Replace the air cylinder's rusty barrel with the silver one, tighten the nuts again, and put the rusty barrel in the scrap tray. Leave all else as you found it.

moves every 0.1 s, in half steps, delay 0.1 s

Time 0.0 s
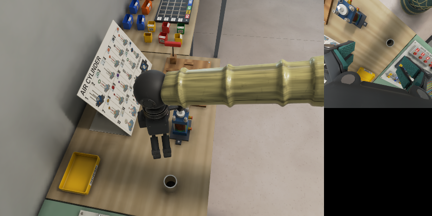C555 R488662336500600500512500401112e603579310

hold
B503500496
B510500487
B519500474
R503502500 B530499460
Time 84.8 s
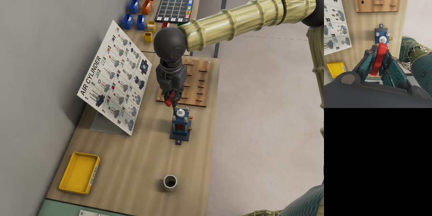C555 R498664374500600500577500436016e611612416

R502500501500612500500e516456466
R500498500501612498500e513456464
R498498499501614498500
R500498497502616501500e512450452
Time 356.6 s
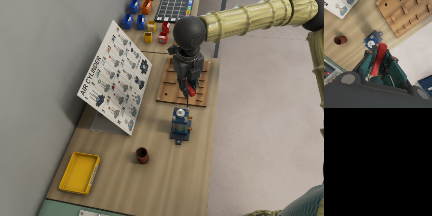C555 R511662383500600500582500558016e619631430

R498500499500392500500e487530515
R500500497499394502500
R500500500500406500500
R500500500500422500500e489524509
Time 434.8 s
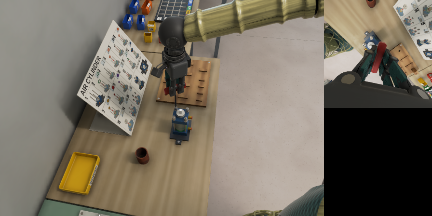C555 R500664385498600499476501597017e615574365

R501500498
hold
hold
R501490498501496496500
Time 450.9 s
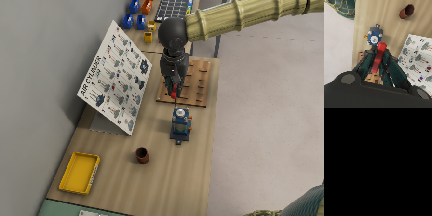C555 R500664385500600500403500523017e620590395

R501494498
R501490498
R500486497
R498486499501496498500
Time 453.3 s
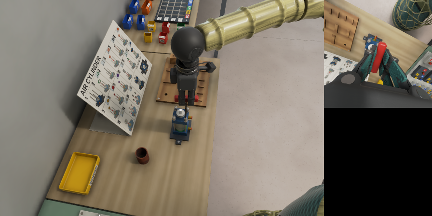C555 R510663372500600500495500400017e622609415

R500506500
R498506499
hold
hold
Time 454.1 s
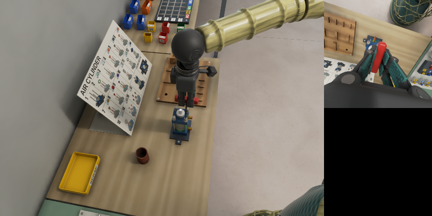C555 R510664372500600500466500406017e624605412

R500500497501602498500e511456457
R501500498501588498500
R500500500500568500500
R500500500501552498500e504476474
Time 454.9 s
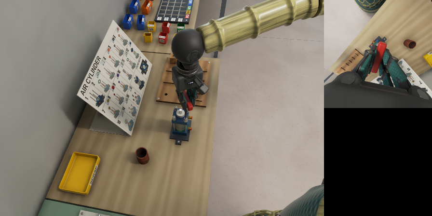C555 R510664371499600500403499475017e626593399

R500500500501544498500
R500500500501544498500
R501500498501546498500
R501500498501546498500e501478472
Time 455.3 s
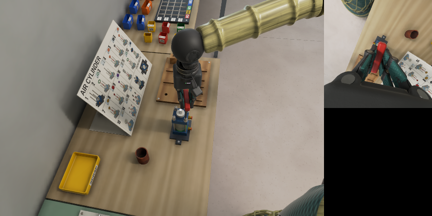C555 R510664372500600499400500503017e627589394

R501500498501546498500
R501500498501542498500
R501500498501530498500
hold
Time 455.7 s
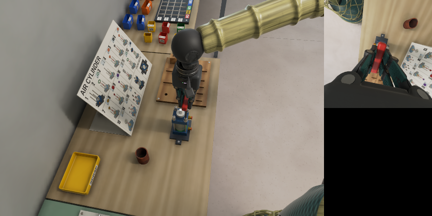C555 R510664371500600500404500529017e627586390

hold
R501500498501496498500
R501500498501484498500e497510513
R501500498501486498500
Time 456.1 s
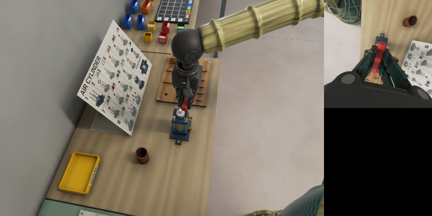C555 R510664371500600500404500528017e627586390

hold
hold
hold
R500494500
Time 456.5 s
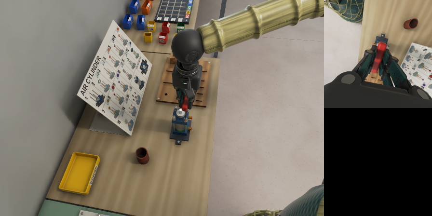C555 R510664371500600500403500523017e627587391

R500490500
R500486500
R500484497500496500500
R498480499500470500500
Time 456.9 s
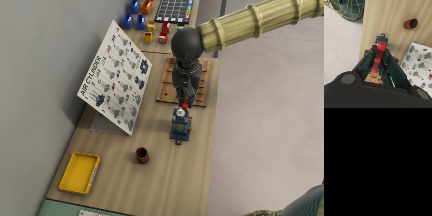C555 R510662371500600500403500523017e627587391

R500476500500442500500e500526537
R502476504500416500500e499542554
R502480510500400500500e496548560
R503488518500394500500e496554563
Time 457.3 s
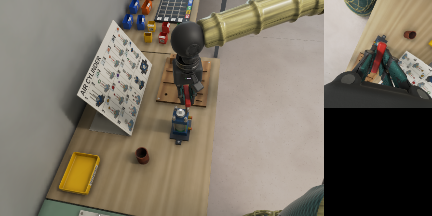C555 R510657372500600501403500475017e627594400

R505496528500392500500e496558563
R507500535498392499500e499560560
R507500538498394499500e500556552
R505502531500412500500e500546543
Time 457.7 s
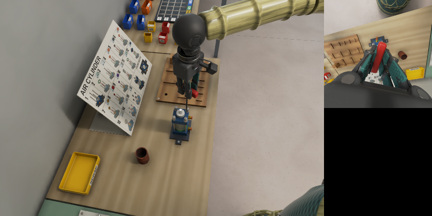C555 R511656378500600500451500413017e627607413

R503502524500434500500
R502506513500458500500
R502512504500478500500
R500514500500490500500
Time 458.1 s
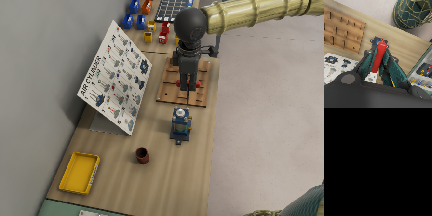C555 R512657383500600500492500400017e627612418

R498512499
R498514499
R500518497
R501516498
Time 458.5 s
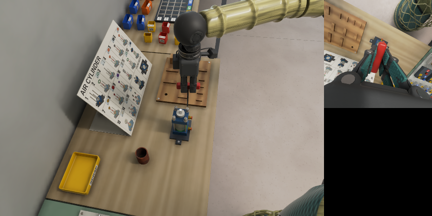C555 R512661383500600500495500400017e627613418

R501510498
R500508500
R498508499
R498508499
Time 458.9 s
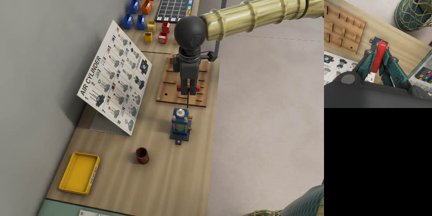C555 R512663383500600500495500400017e627613419

R501506498
hold
hold
hold
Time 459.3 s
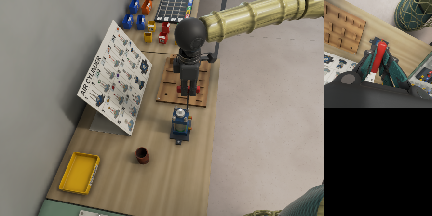C555 R512664383500600500495500400017e627613419

R501500498500530500500e501494496
R501500498500564500500
R500500497501588498500e506468474
R500500497501602498500
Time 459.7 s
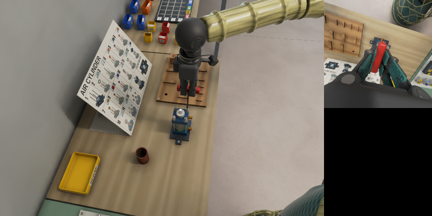C555 R512664383499600500464499407017e628610416

R500500497500598497500e506458463
R501500498501586498500
R501500498501566498500e504472474
R501500498501550498500
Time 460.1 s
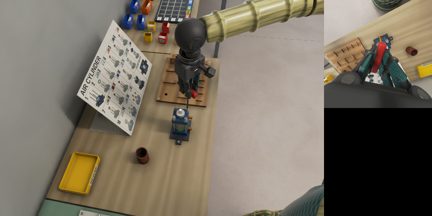C555 R512664383499600500415499448017e630602409

R500500500500544497500
R500500500500542497500
R501500498501542498500
R501500498501542498500e501482480
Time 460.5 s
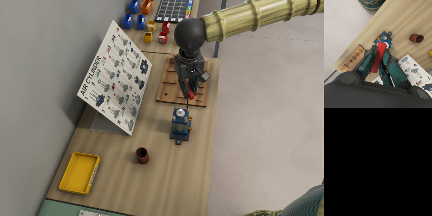C555 R512664383500600500403500475017e630598405

R501500498501544498500
R501500498501544498500
R501500498501544498500e501480477
R501500498501544498500
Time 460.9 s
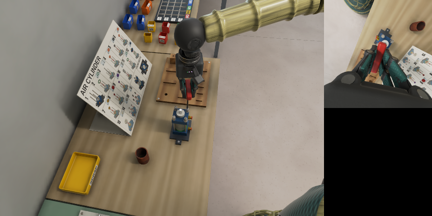C555 R512664383500600500400500504017e630594401

R500500500500544497500
R501500498501542498500
R501500498501530498500
hold
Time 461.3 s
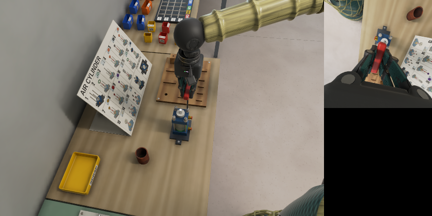C555 R512664383500600500405500530017e630591397

hold
hold
R501500498501494498500e499506507
R501500498501484498500e500510513
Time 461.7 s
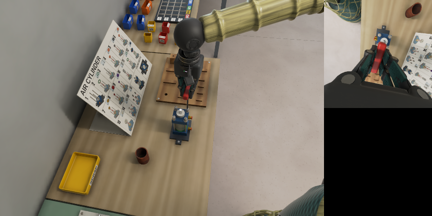C555 R511664383500600500405500531017e630591397

R503500500500488500500
hold
hold
hold
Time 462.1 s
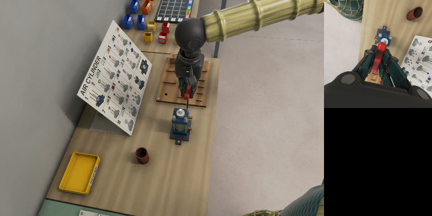C555 R512664383499600500403499524017e631592399

R498494499
R500490500
R501486498
R501484498500494500500
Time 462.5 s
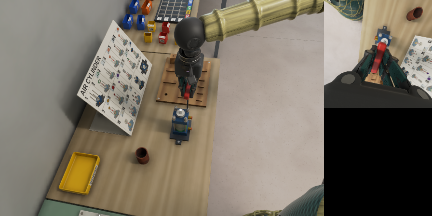C555 R512663383500600500403500524017e631592398

R498480499500470500500
R497476500500442500500e497524529
R494476498500416500500e491536542
R490480494500400500500e482540545
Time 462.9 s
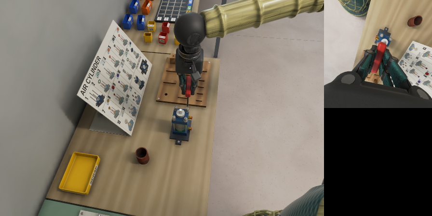C555 R512658382500600500400500494017e630596403

R479488485500394500500e469538539
R467496477500392500500e456536533
R460500473500390500500e447534525
R457500471500394500500e443532520
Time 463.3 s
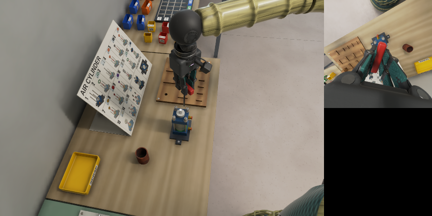C555 R506656379500600500434500425017e621604410

R464502474500412500500e450526515
R471504478499434502500e462520510
R483506489499458502500e479516509
R494510495500478500500
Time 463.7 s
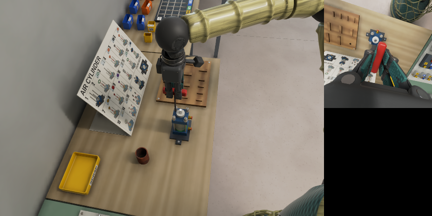C555 R499657374500600500488500401017e613609413

R498512499500490500500
R500514500
R500516500
R500518500
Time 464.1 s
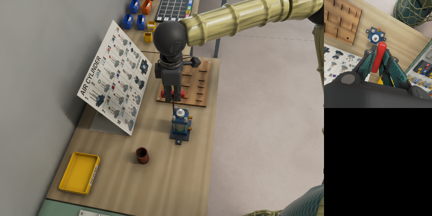C555 R499660374500600500495500400017e612610414

R501514498
R501510498
R500508497
R498508499
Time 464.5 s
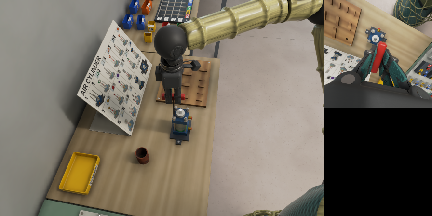C555 R499663374500600500495500400017e612610414

R498508499
R500506500
hold
hold
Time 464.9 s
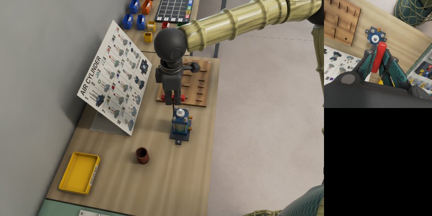C555 R499664374500600500495500400017e612611414

hold
R501500498500530500500e502492494
R501500498500564500500
R501500498500590500500e510464469
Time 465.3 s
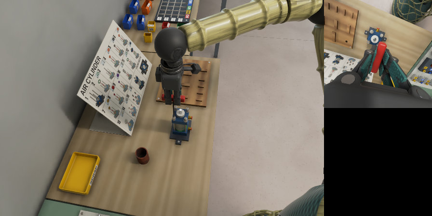C555 R499664374499600500473500404017e613608413

R500500497501602498500
R500500497501598498500e507458461
R500500497501586498500
R500500500501566498500
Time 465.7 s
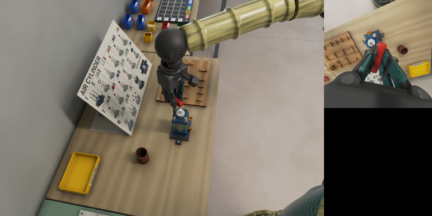C555 R499664374500600500418500443017e615600405

R500500500501552498500e502478476
R500500500501544498500
R500500500500542500500
R500500500501542498500
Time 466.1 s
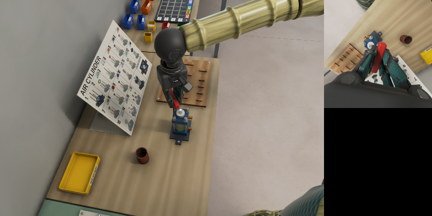C555 R499664374500600500404499472017e616596401

R501500498501544498500e501480477
R501500498501544498500
R503500500500544500500
R501500498501544498500
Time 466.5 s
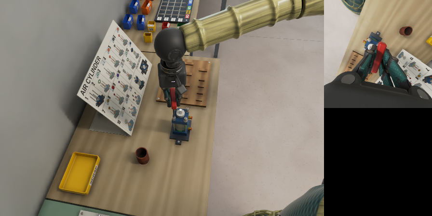C555 R499664374499600500400499500017e616592396

R500500500501544498500e499480473
R500500500501546498500
R503500500501544498500
R501500498501530498500
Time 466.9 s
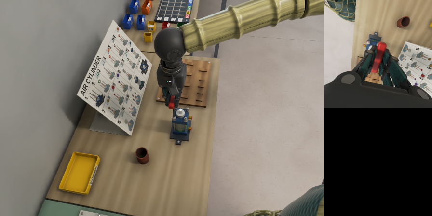C555 R498664374500600500404500528017e616588391

hold
hold
hold
R503500500500494500500e501506508
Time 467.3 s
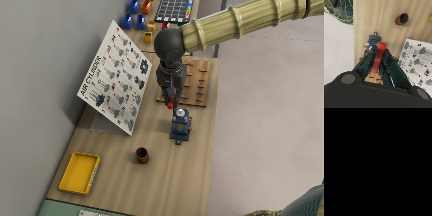C555 R498664374500600500405500531017e616588390

R503500500500484500500e500510516
R501500498500488500500
R500500500
R500500500501498498500
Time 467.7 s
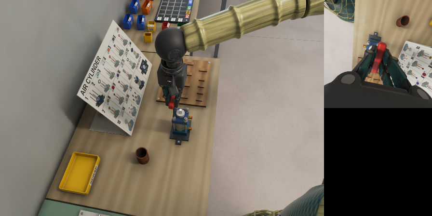C555 R499664374499600500403499524017e617589392

R500500500
R500498500
R500488500
R500472500
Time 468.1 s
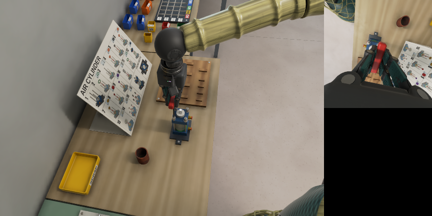C555 R498664374500600499403500524017e617589392

R502452501501498498500e505494491
R501444511500494500500e506500500
R499458547500478500500e507516522
R501478582500462500500e507534548
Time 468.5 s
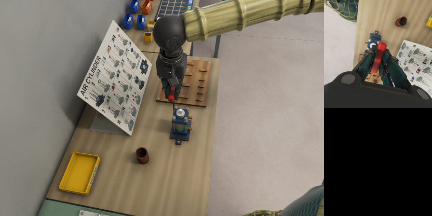C555 R499653378500600500401500516017e618589393

R500494605500454500500e505546559
R500498611500452500500e503548558
R501500606500450500500e503546552
R501500606502450501500e501544548
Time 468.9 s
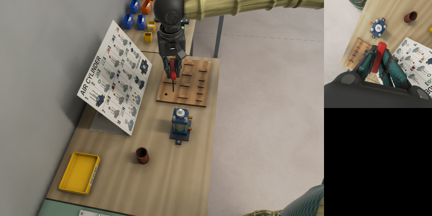C555 R499652401500600499402500481017e619599405

R500500608503450500500e496544544
R500500608503450500500e495544540
R500500608502450501500e491540535
R501500606502450501500e490538531
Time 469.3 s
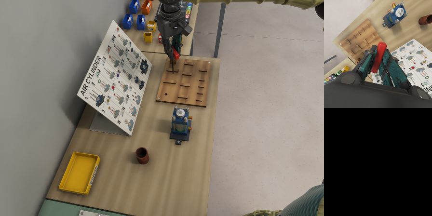C555 R499652425500600499416500446017e618609414

R501500606502450501500e485538530
R498502607503450500500e479536524
R498500607503450500500e475534520
R500498605503450500500e472532518
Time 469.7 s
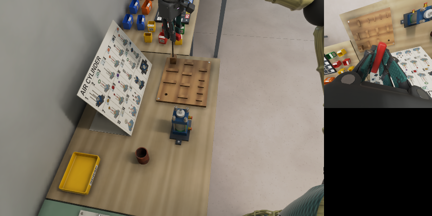C555 R499653448500600500441500419017e614617420

R500500605502450501500e466530515
R500506605502452501500e464532514
R499530594503458500500
R499558575503464500500
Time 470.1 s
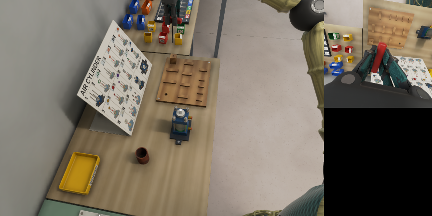C555 R499655470500600499472499404017e607624423

R498582543503478500500
R498594514502492501500e516538527
R500586500e520534525
R500570497e514526520
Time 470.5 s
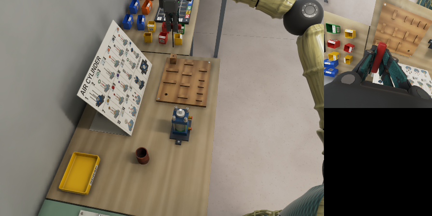C555 R499674477500600500482500402017e609632428

R498548496500500500500
R498530496
R500514497
hold
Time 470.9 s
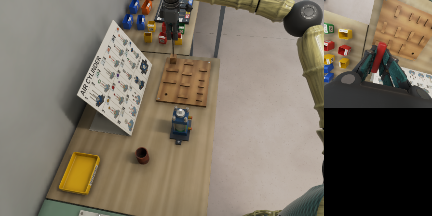C555 R499682476500600500482500402017e610635430

hold
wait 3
R498500499
R497502497
R498506499
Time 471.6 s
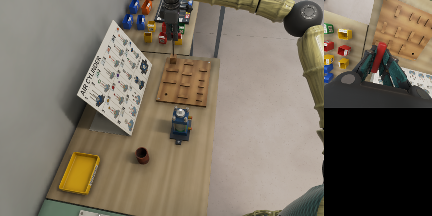C555 R499682476500600500482500402017e610635430

R500508497
R501508498
R500506500
R498504499
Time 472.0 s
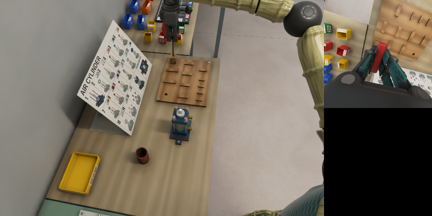C555 R499684476500600500482500402017e610635430

hold
hold
hold
hold
R501512498
